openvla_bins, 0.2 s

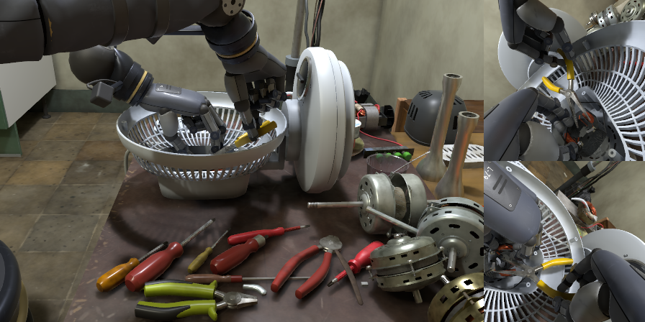R 20 -46 699, 18 94 30, 30 -34 89, 0, tips 16 38 123, 17 58 125, 7 45 63, -10 43 56, -22 42 51. L -67 -13 780, 29 84 47, -95 30 6, 21, tips 14 -29 124, 24 -64 125, 6 -65 126, -10 -40 66, -21 -39 60. Camera 396, 2 -89 -45

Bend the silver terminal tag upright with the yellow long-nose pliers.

128 128 128 128 128 128 1 128 128 128 128 128 128 128 128 128 128 128 128 128 128 128 130 127 129 128 131 130 53 128 128 128 128 128 128 128 128 128 128 128 128 128 128 128
